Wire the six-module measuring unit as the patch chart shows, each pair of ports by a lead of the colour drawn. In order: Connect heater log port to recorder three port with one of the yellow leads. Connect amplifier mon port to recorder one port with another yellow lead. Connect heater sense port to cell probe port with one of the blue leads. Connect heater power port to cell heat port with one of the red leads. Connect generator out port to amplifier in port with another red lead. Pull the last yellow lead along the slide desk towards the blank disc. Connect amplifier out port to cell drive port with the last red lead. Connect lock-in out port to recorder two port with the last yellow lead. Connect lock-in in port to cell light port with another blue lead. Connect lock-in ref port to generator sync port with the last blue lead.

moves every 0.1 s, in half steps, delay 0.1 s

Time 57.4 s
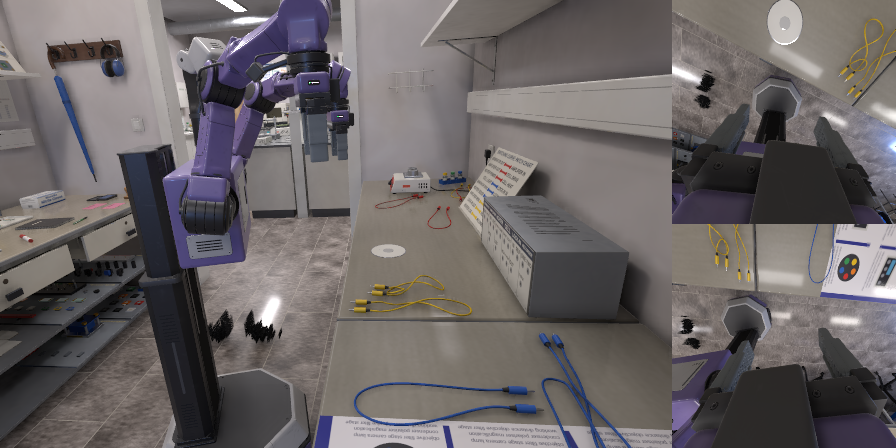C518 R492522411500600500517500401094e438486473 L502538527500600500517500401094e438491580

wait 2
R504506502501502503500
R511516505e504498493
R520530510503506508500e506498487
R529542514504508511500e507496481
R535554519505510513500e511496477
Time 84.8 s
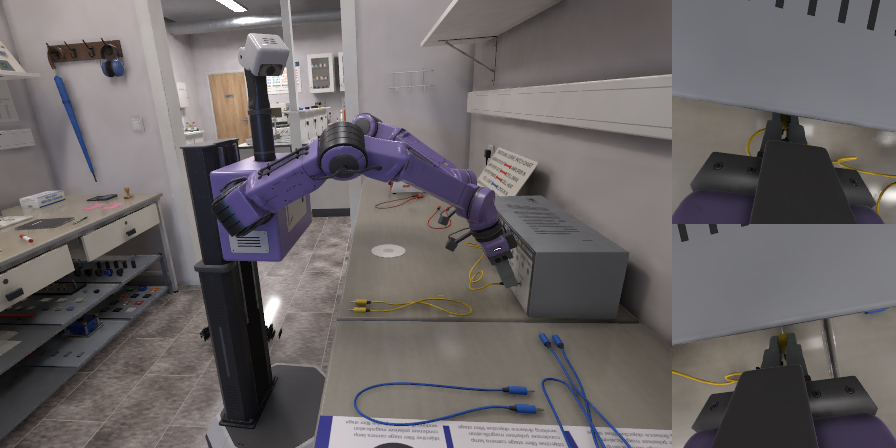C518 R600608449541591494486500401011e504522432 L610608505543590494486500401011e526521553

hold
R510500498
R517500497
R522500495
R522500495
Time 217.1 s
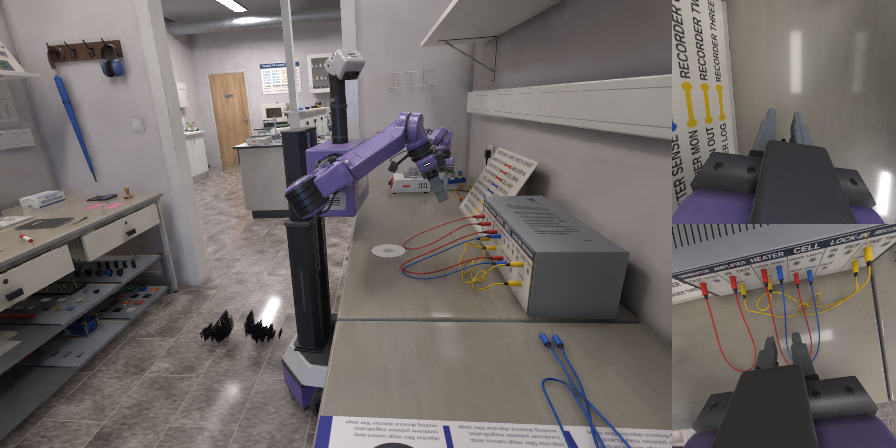C518 R573568503542591495486500401023e481554476 L602592620485593467409501542023e576543715

L516516639504592500500
L521516639504592500500
L524516638503592499500
L525514639503594499500
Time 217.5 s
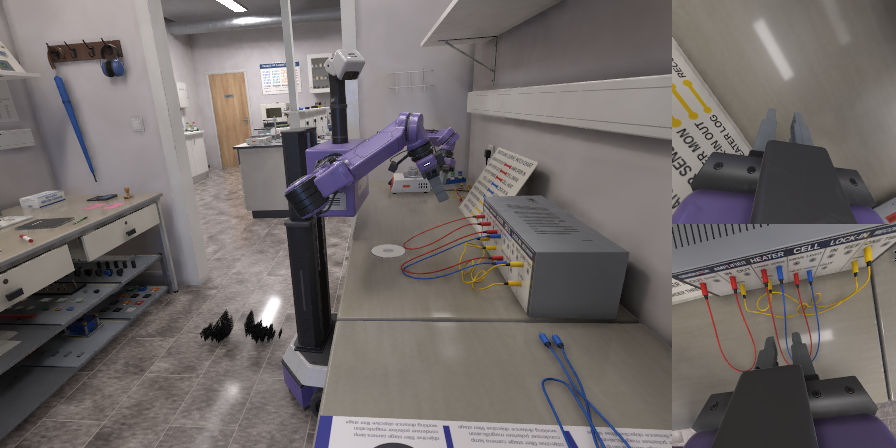C518 R573568503542591495486500401023e481554476 L604594640473594478437500578023e571546720

L528514638503594499500
L534514639503592499500e483516516
L544514637503592499500
L561514635503592499500
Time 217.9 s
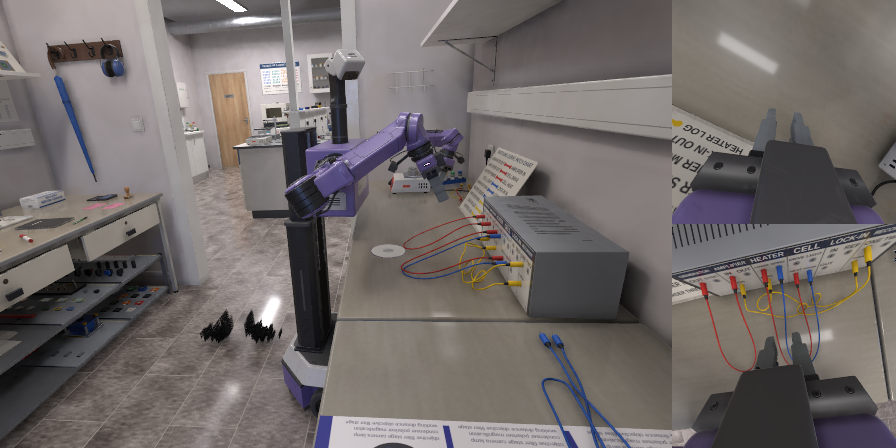C518 R573568503542591495486500401023e481554476 L609596662467594495485501599023e567548724

L580514633501592498500
L597514630501592498500
L607514626501590498500
L607518619501586498500
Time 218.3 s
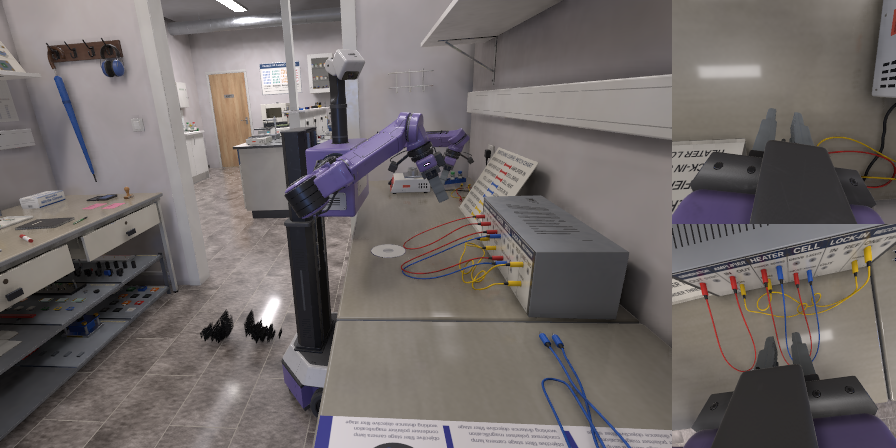C518 R573568503542590495486500401023e481554476 L622598684470595511537501593023e568550724

L600522609501578498500e525532481
L581526589501562498500e520536486
L561530566501546498500
L537528538501528498500
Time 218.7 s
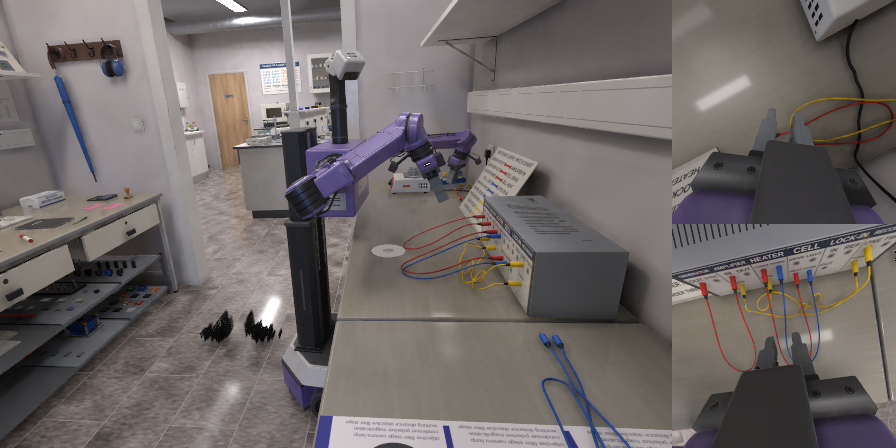C518 R573568503542591495486500401023e481554476 L639602703478595523573501568023e572555720

L517524520501516498500
L505516507
hold
hold
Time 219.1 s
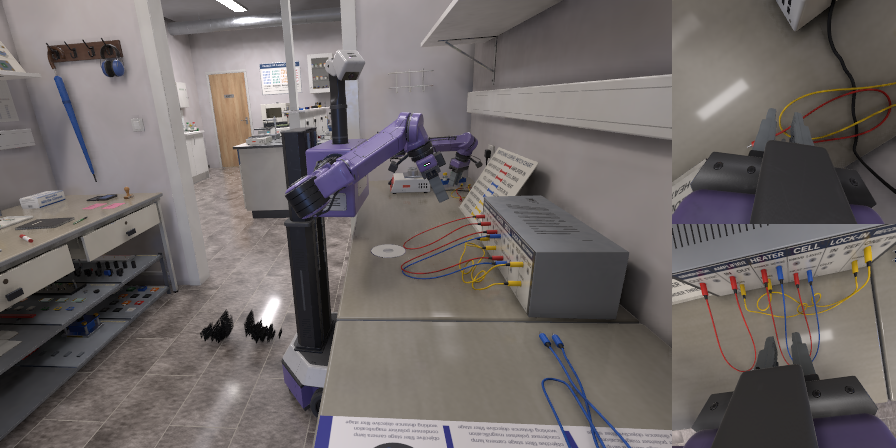C518 R573568503542591495486500401023e481554476 L641605705481595524578500563023e573557720

hold
hold
L500508500500504500500
L500518500500510500500
L502532501500520500500
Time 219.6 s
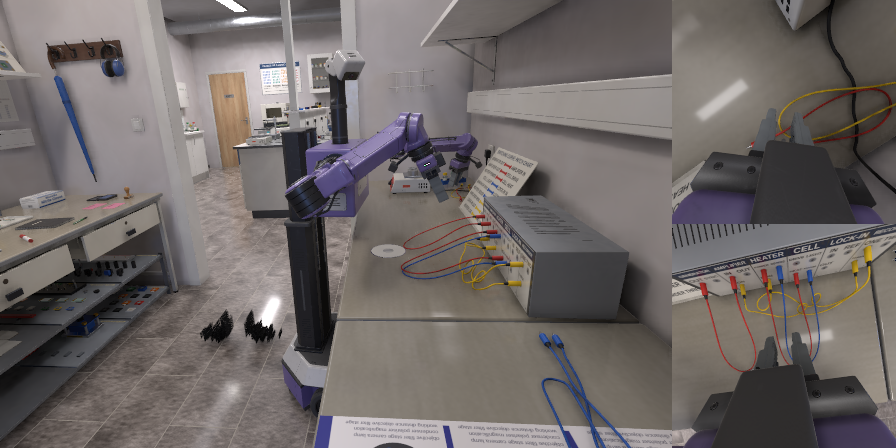C518 R573568503542591495486500401023e481554476 L641606705481595525579500561023e572558720

L502544501500528500500
L502552501500528500500
L500552500500524500500
L500546500500516500500
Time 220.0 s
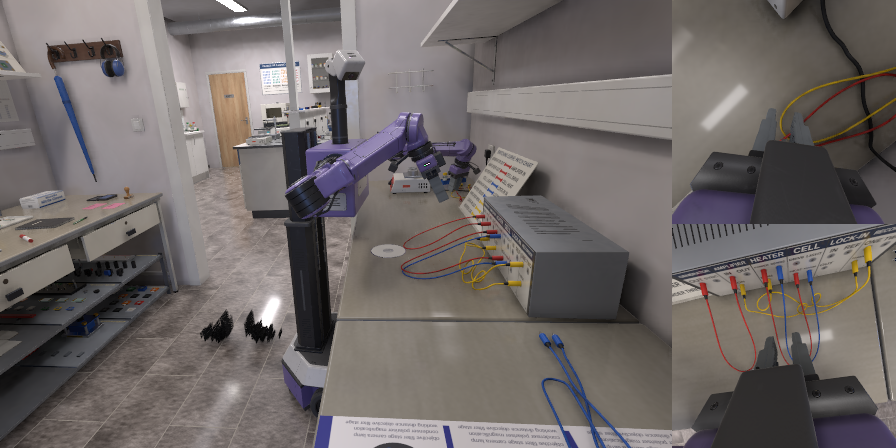C518 R573568503542591495486500401023e481554476 L641614705485595527587500549023e571561720

L500538500
L500526500
L500516500
L500508500
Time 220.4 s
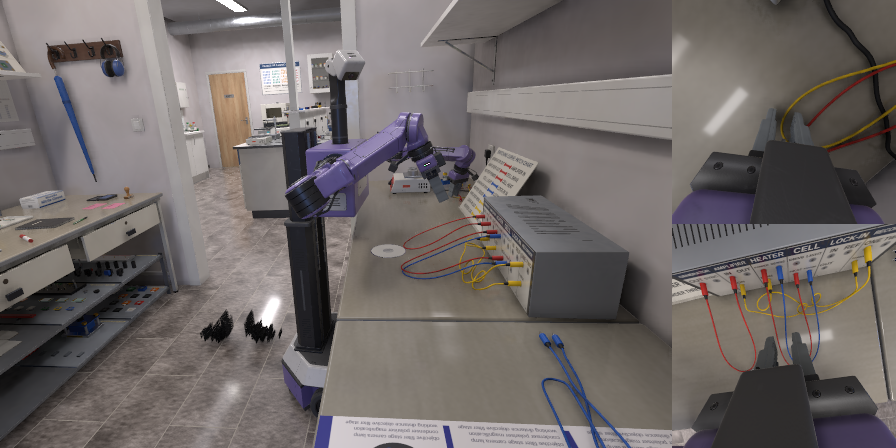C518 R573568503542591495486500401023e481554476 L641619705486595528589500545023e571562721

L500504500
hold
hold
L500500500500500500476
hold
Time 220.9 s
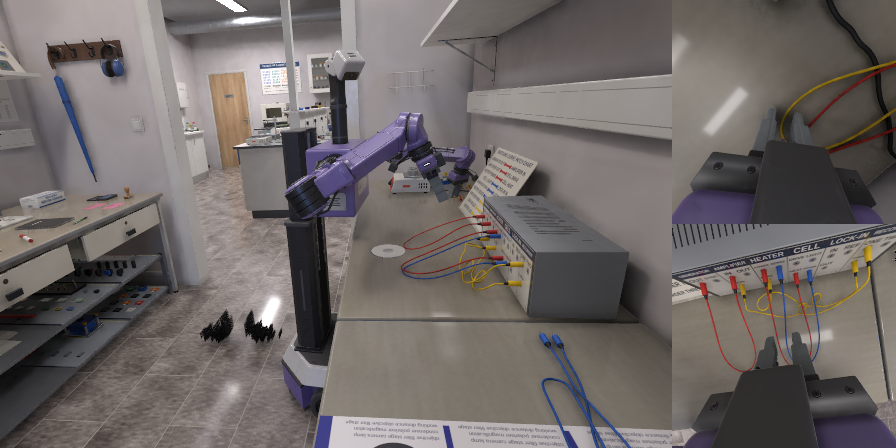C518 R573568503542591495486500401023e481554476 L641620705486595528589500545023e571562720

hold
hold
L500498500
L500492500
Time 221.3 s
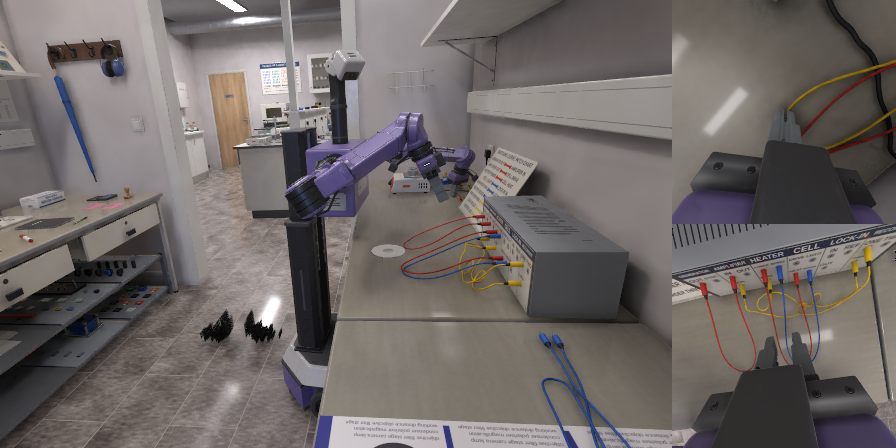C518 R573568503542591495486500401023e481554476 L641620705486595528589500545002e571562720

L496486498
L489480495500498500500
L474476489500494500500
L458476482500492500500
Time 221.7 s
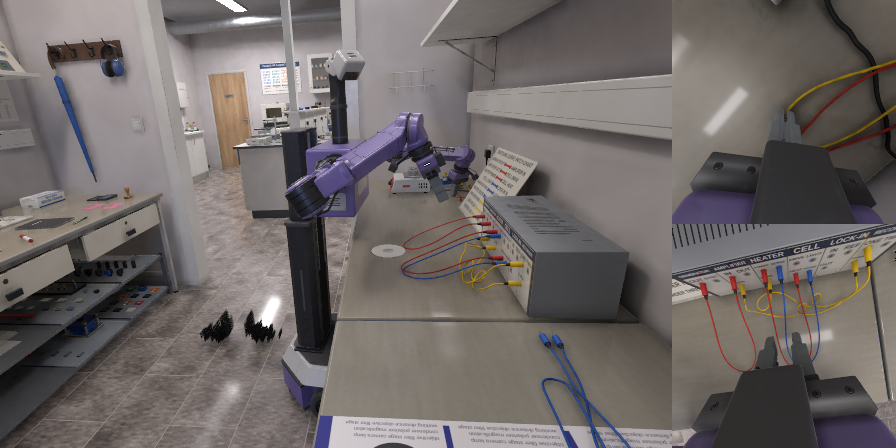C518 R573568503542591495486500401023e481554476 L641618705486595528589500546002e570561721

L441480475500488500500
L426488468499486502500
L416492463499484502500
L410496460499484502500
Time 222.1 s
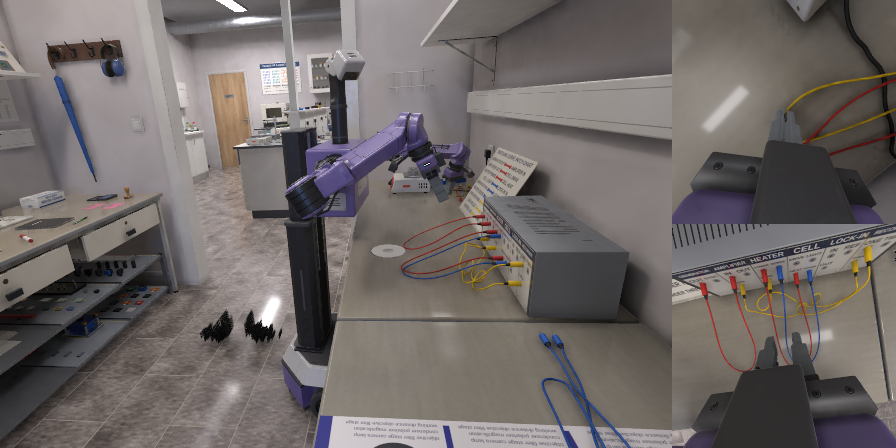C518 R573568503542591495486500401023e481554476 L633615701485595527586499550002e566559725

L409496458499484502500
L411498454499484502500
L415498445499486502500
L422498433499490502500
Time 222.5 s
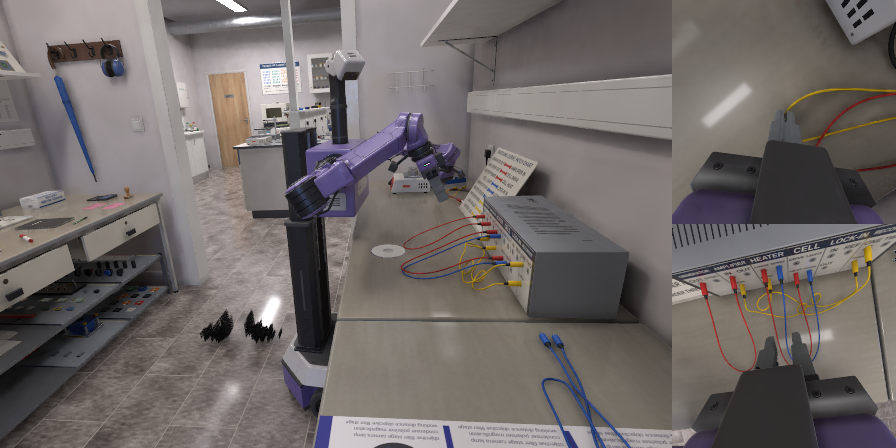C518 R573568503542591495486500401023e481554476 L618614694483595526582499558002e559558730

L431498417e505504494
L440498404e527510482
L446500391499502502500
L449500386
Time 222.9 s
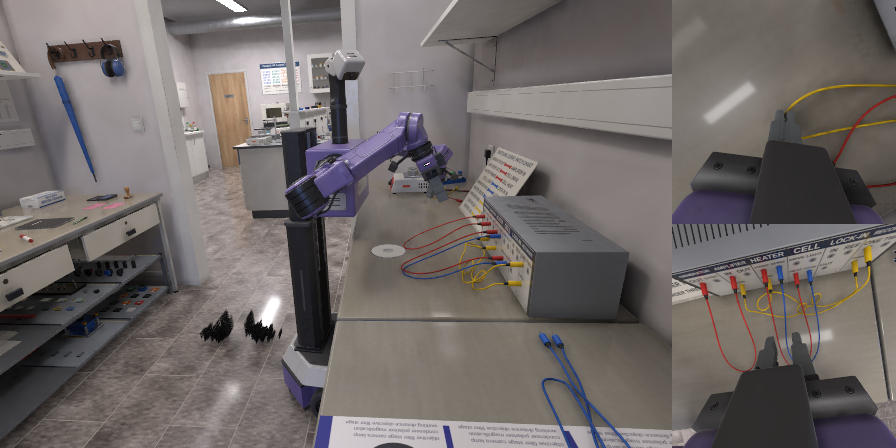C518 R573568503542591495486500401023e481554476 L606614682481595525579500561002e559558730

L450500384500504500500
L450500384500504500500
L452500385500506500500
L451500382e569504431
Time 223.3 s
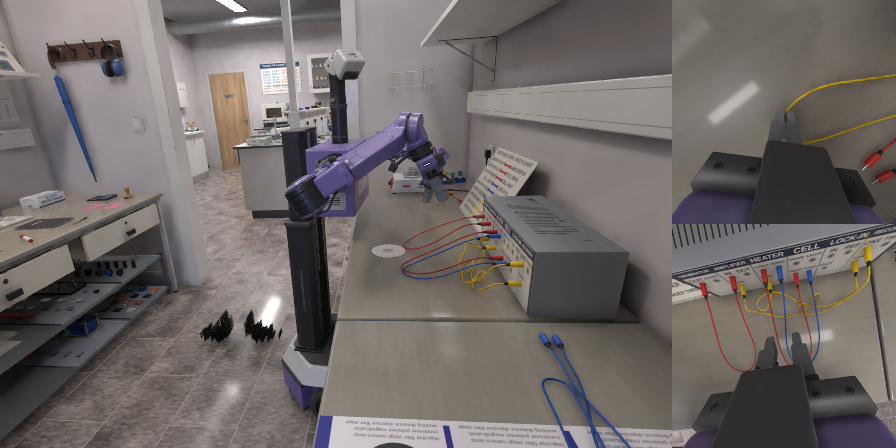C518 R573568503542591495486500401023e481554476 L596614660482595526581499559002e572559720

L453500383498506499500e568504424
L451500382e565508416
L452500385497506501500
L452500385499504502500
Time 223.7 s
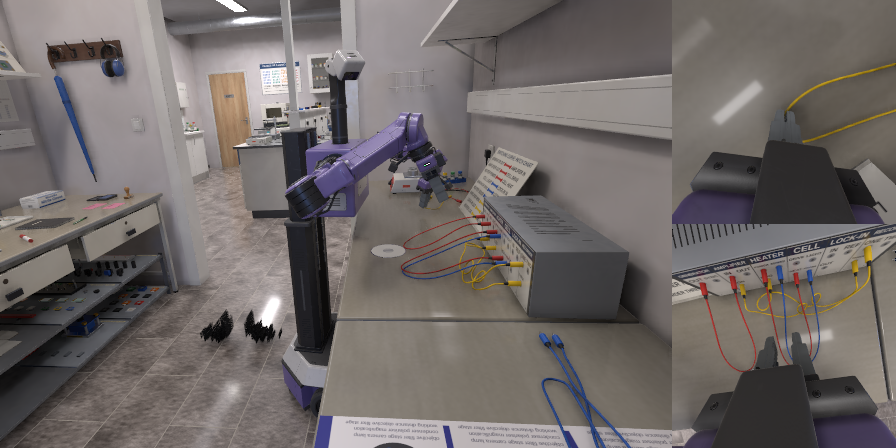C518 R573568503542591495486500401023e481555476 L589614643483595526582499557002e581559710

L452500385499506502500
L453500383e546504387
L453500383498506499500
L451500382
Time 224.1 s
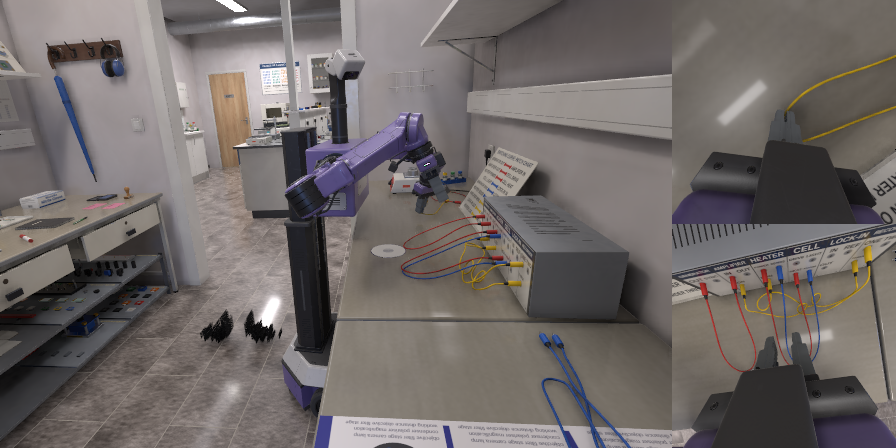C518 R573568503542591495486500401023e481554476 L581614623483595527584500554002e590559692

L451500382498506499500
L453500383e512500375
L453500383497504501500e503508377
L453500383497504501500e494506377
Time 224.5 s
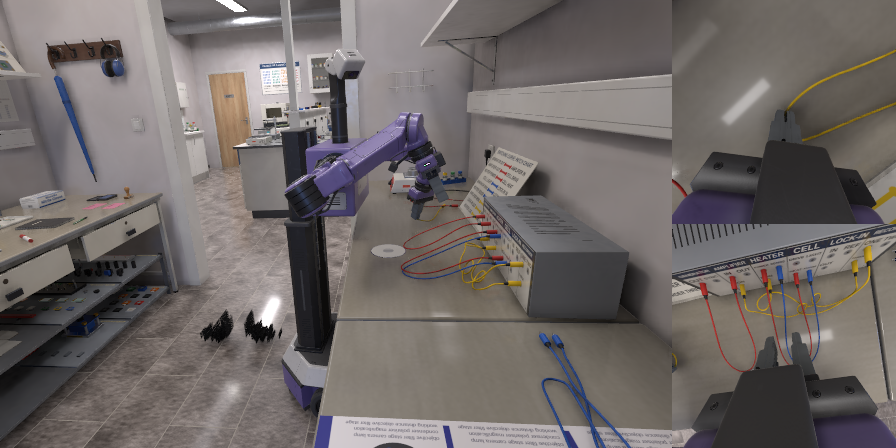C518 R573568503542591495486500401023e481554476 L573614604484595527585499552002e595558671

L454502389497506501500e486506379
L457508397e480508395
L465514412498504499500e478514413
L473518431
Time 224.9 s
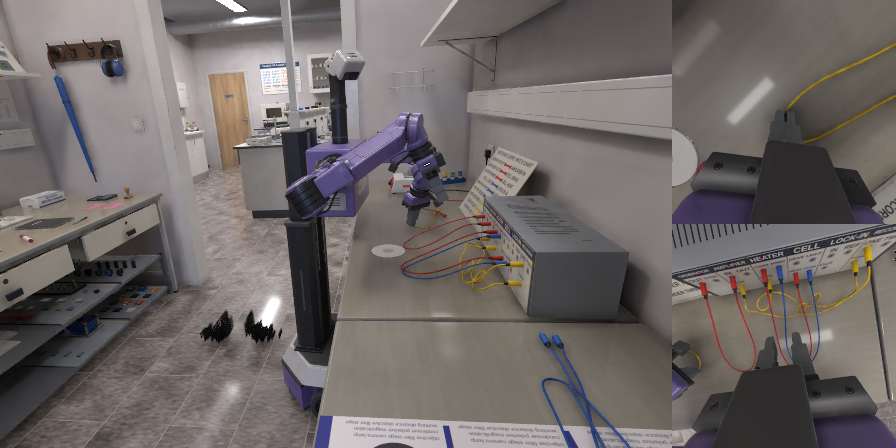C518 R573568503542591495486500401023e481554476 L565614585484595528587500549002e593559651

L484522456
L492522476
L498516490
hold
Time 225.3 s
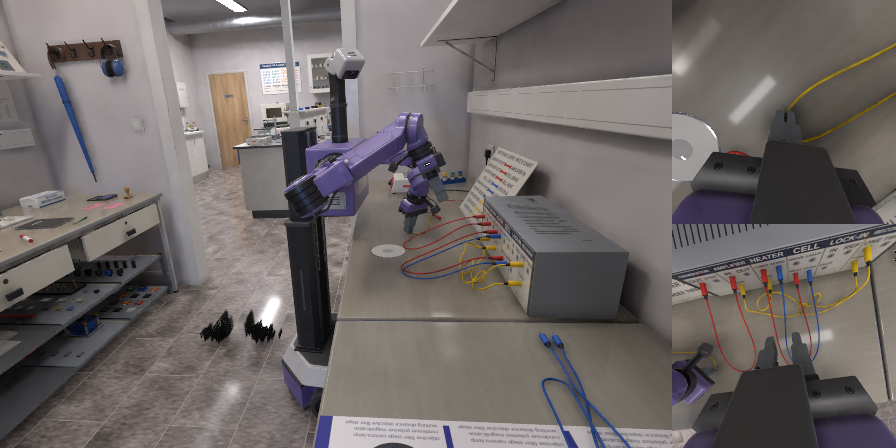C518 R573568503542591495486500401023e480554476 L562617575485595528587500549002e590561642

L500504500
hold
hold
hold
L502500501500500500523
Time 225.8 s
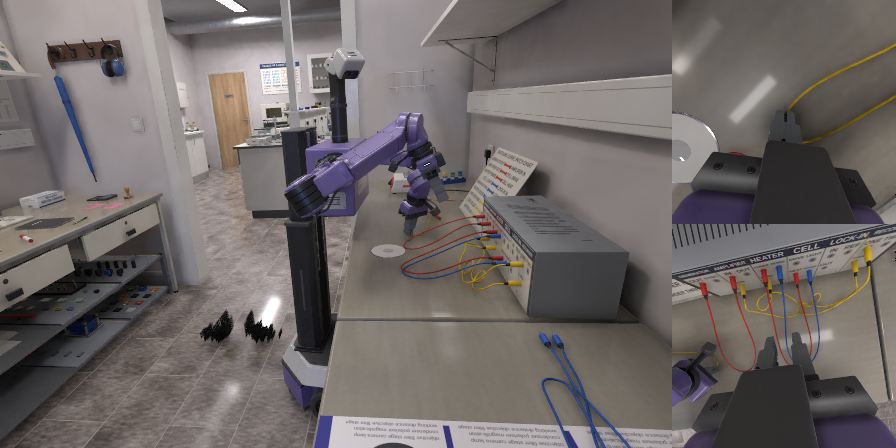C518 R573568503542591495486500401023e480554476 L562619575485595527587500549002e590562642

hold
hold
hold
L500498500
L500492500
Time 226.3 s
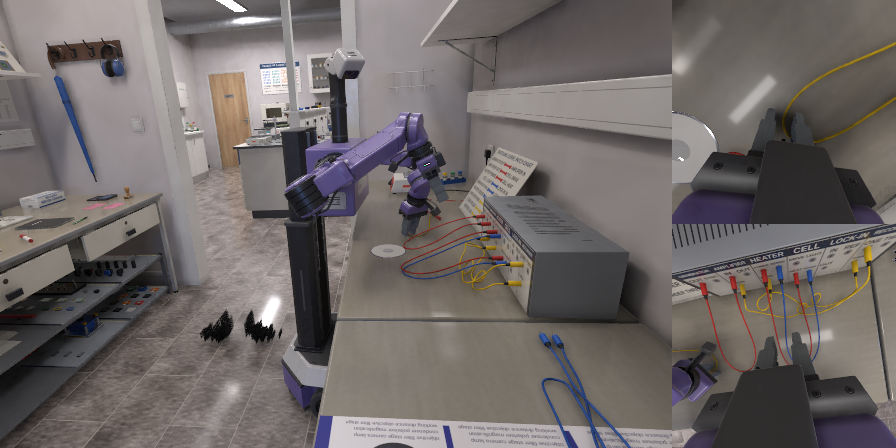C518 R573568503542591495486500401023e480554476 L562619575485595527587500549025e590562642

L500482500
L500470500500498500500
L501458503500494500500
L505450507500482500500e507464512
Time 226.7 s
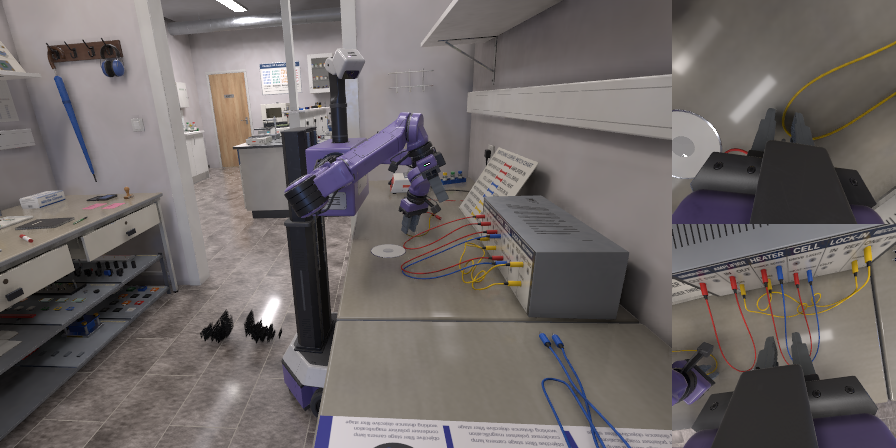C518 R573568503542591495486500401023e480554476 L562615575485595527587500550025e590559642

L509446513502466501500e510464525
R503498504 L514450520502448501500
R511494510 L519456525502432501500
R525490526500502500500 L522464528501422503500
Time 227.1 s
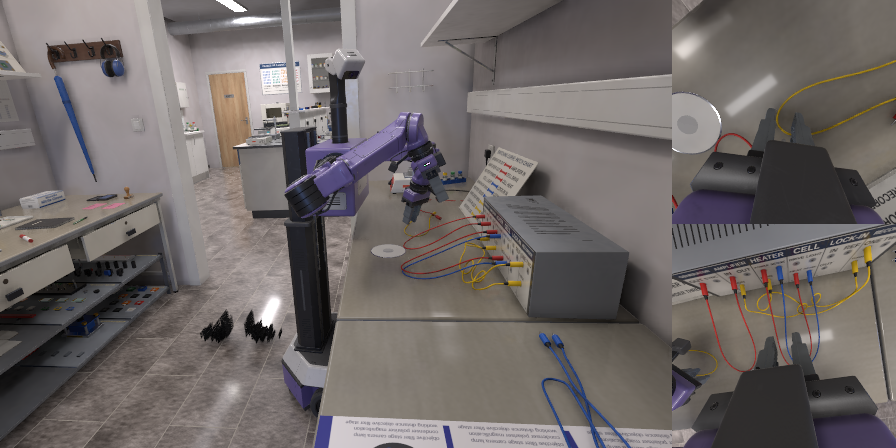C518 R574568503542590495486501401023e481554476 L563607577479595524575500566025e592554645

R543484543 L524468528501416503500e514472576
R564476569500504500500 L526470528503412504500e510474579
R577472593500506500500 L528470529503412504500e507478581
R579474617500506500500e628428516 L528468529501412503500e503476584
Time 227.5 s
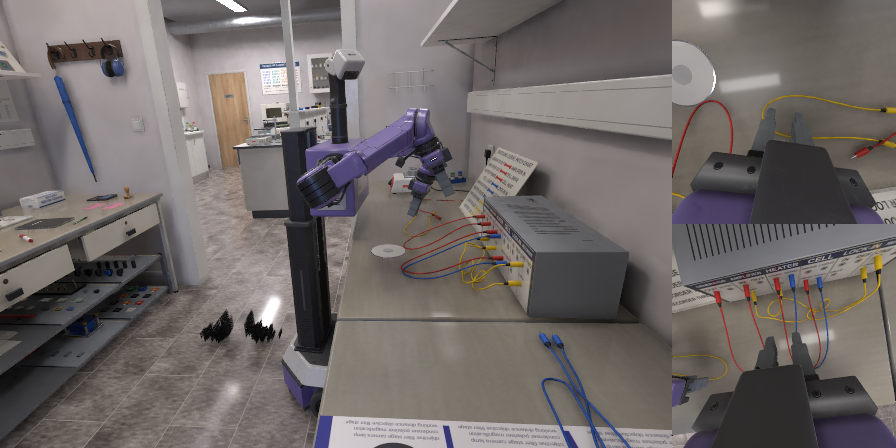C518 R581565511542591494485500401023e489549475 L567602582469594512535500594025e594549657

R569482632500506500500e629430528 L528468529501412503500e498476586
R547496641500506500500e618438536 L529468527499412502500e494474586
R524510646501506498500 L529468527500412504500e489474586
R500520636501506498500 L530468526498414504500e485474582
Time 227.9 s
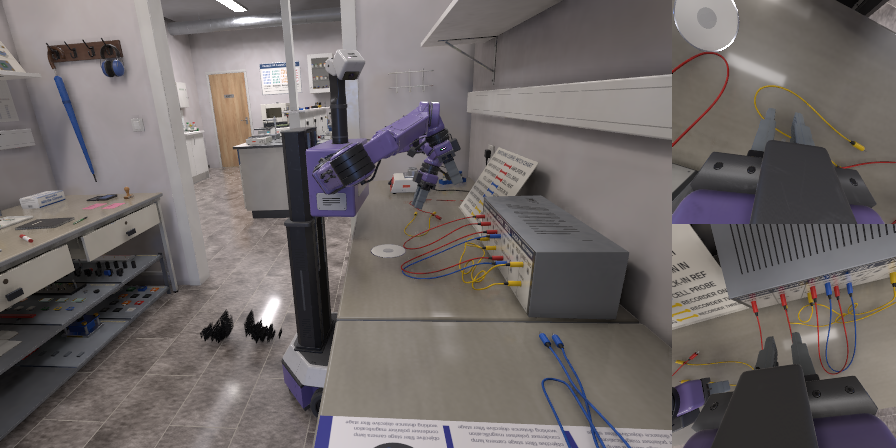C518 R592563535541591492480500402023e514534480 L573595587466594492478500598025e594544675

R486526620501504498500 L532468527498414504500e480474582
R480524591501504498500 L535468524499414502500e477476578
R483520563 L540468524499412502500
R488512534 L546466520499412502500
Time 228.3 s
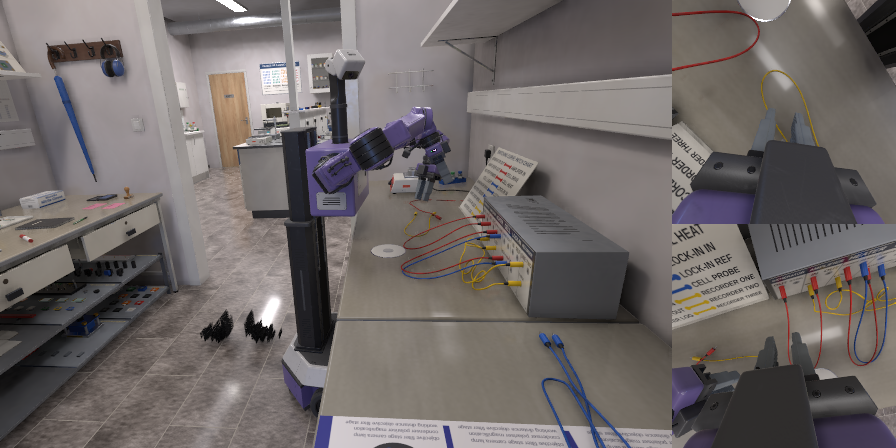C518 R590567553541590491478500402023e524528487 L579590592473593476433500574025e590540688

L552464517499412502500
L558460513497412501500e471466546
L560460514497412501500e473470538
L561458516497412501500
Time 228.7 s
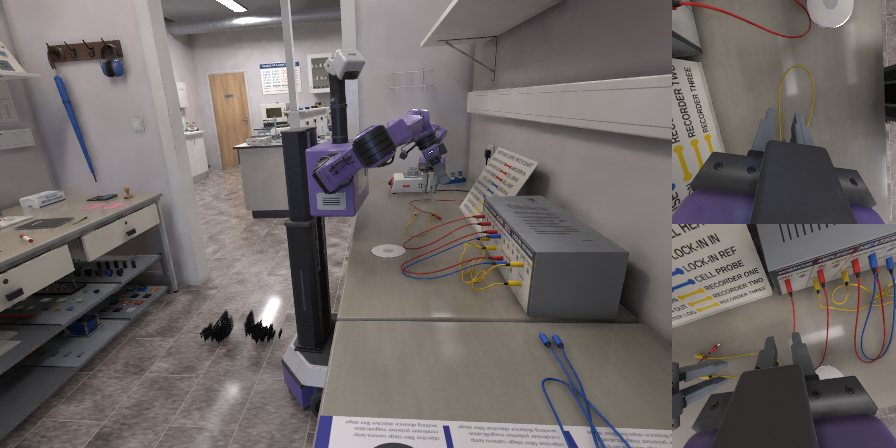C518 R589568554542590491478500403023e524527487 L586585594486593465407500538025e586535695

L558460522497414501500
L552460526498414499500
L548462530498412499500e466458524
L541464534498412499500e465458521
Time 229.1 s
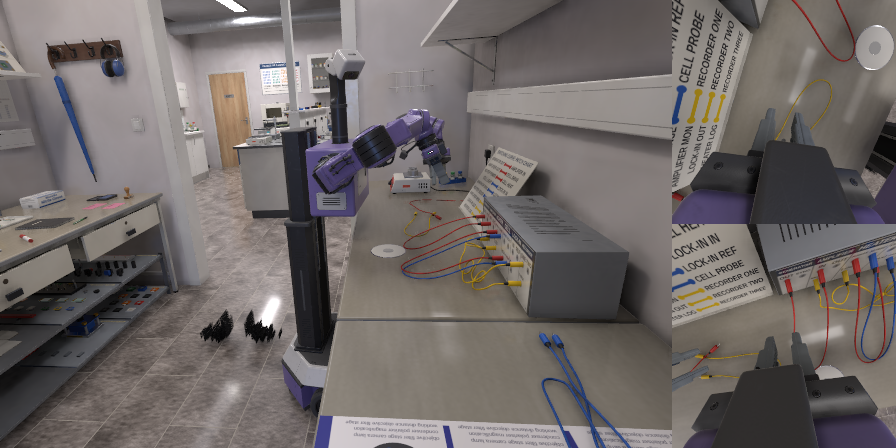C518 R589568554542591491478500402023e524527487 L596578598505592462401500488025e581529701

L534466539496412498500e464460518
L530470544496412498500e463456516
R499500502 L524472547498412499500e462452510
L518476554499412497500e462452506
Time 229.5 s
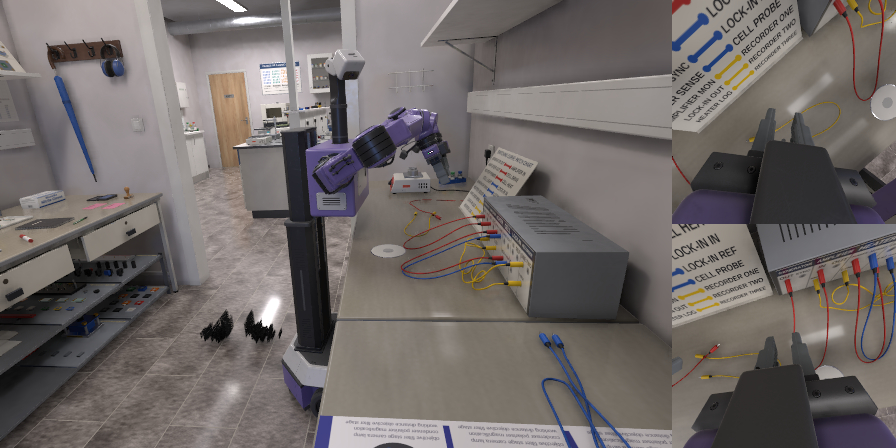C518 R589568554542591491478501402023e524527487 L602572605526591469423500436025e573520705

L513478555499412497500e461452503
L507484555499420497500e462456499
L505486549499430497500e466462497
L501492538501446498500
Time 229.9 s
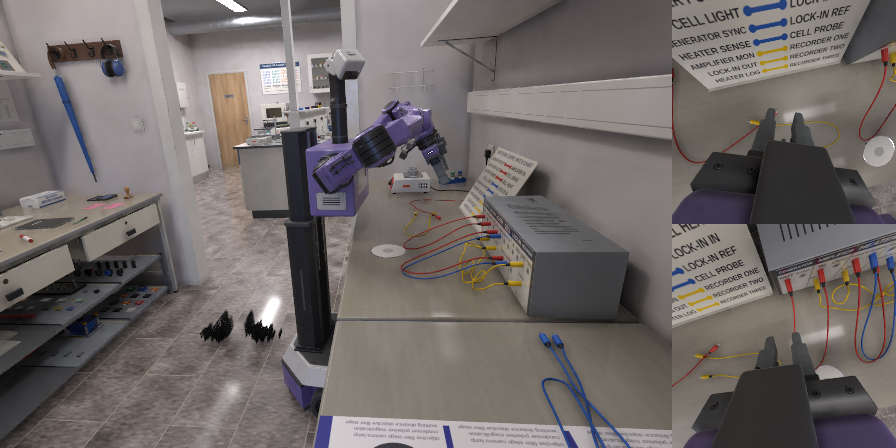C518 R589568555542591491478501402023e524527487 L604569613538591482456500410025e568514705

L499494529500462500500
L499498515500478500500
hold
L501500503
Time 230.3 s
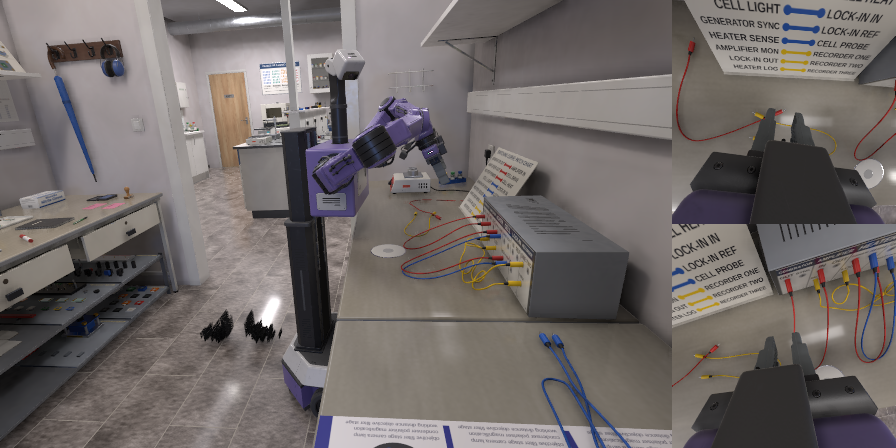C518 R589568555542590491478501402023e524527487 L604568618541591490477500403025e564510705

hold
hold
B497500503
B487500513
B472499528
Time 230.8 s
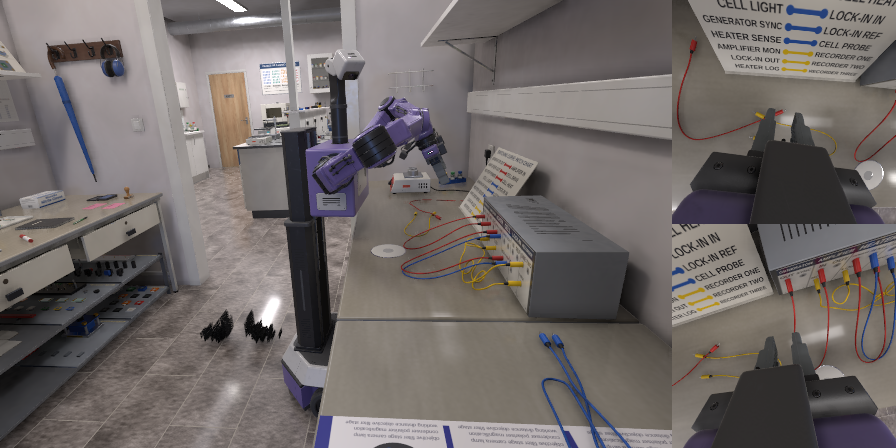C518 R589568556541591492479501402023e524527488 L603569619541591491479500402025e562510706

R494496504 B457498543
L488494505 B445497554
R493494505 L491496505 B438497559
B436496562
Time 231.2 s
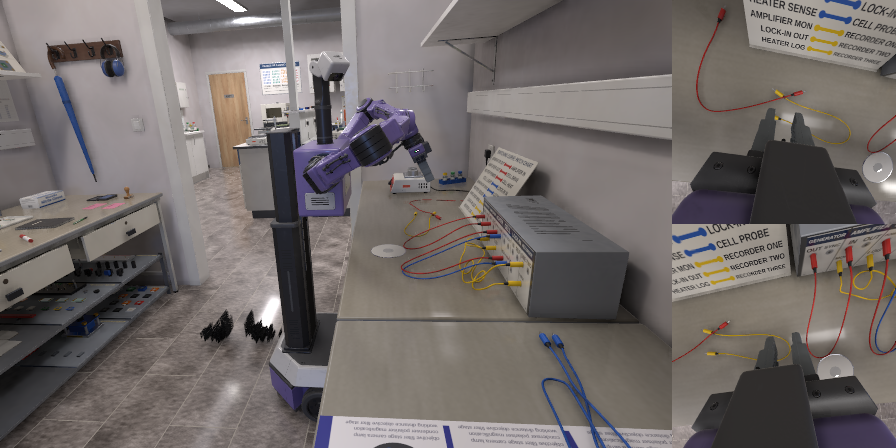C518 R575568574542591497493500400023e521527497 L580568639542591497492500400025e527510718

B437497561
B442497557
B451498547
B464498536
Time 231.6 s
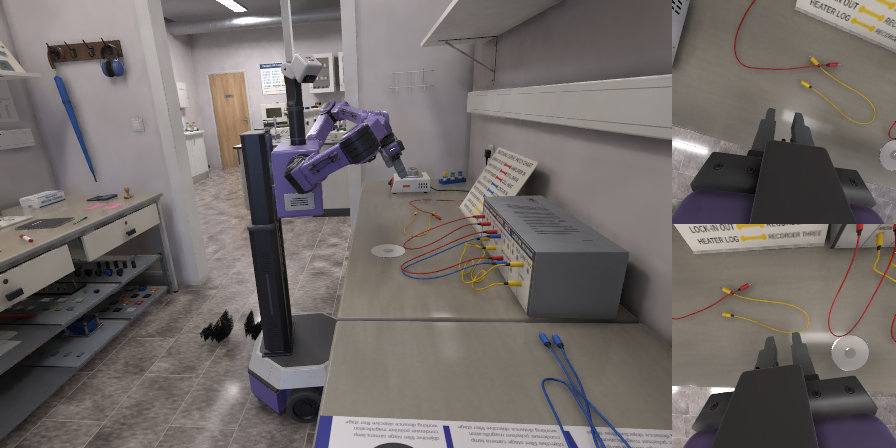C518 R556567591543590504509500400023e516527507 L550568656542590504509500400025e486510726

B479499520
R508504497 B496500509
R509504495 L508504497 B514500513
R508504497 B531500529
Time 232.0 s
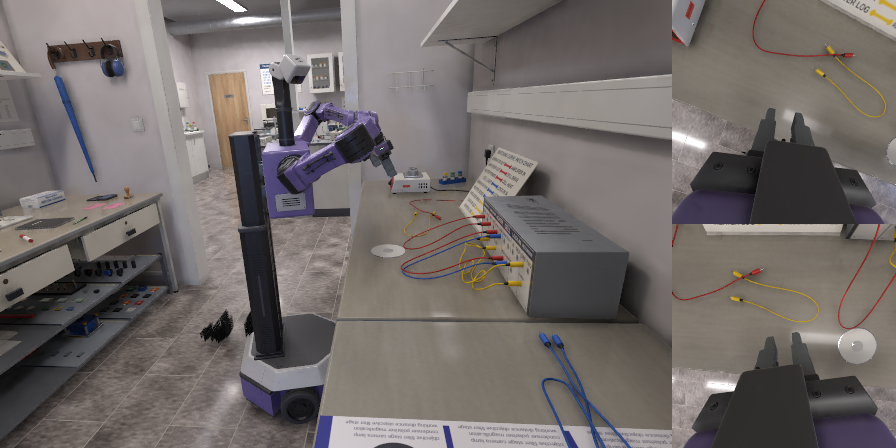C518 R552567595543590506513500401023e514527509 L544568660542590505512500401025e477510727

B545501547
R505504507 B554503559
L504502506 B559503564
B559503561
